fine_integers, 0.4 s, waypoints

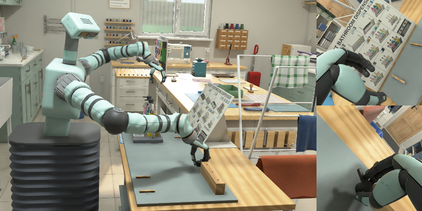R 588 -353 45, 0 0 -100, 100 4 0, 18, tips 13 23 104, 20 53 105, 5 53 105. L 497 259 273, 0 0 -100, -94 34 0, 39, tips 13 -13 104, 20 -65 105, 5 -65 105. Base. Camera 164 -1729 631, 17 96 -24, 99 -16 5
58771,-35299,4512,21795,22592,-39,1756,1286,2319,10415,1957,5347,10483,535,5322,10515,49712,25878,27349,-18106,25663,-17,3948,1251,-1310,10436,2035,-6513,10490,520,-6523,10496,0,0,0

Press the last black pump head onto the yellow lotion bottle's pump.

58788,-35268,6721,21795,22604,-36,278,1449,3697,10040,1877,4781,10328,452,4658,10240,49714,25895,27347,-18107,25663,-41,3993,1270,-1318,10439,2032,-6519,10487,517,-6530,10492,4,-17,-1
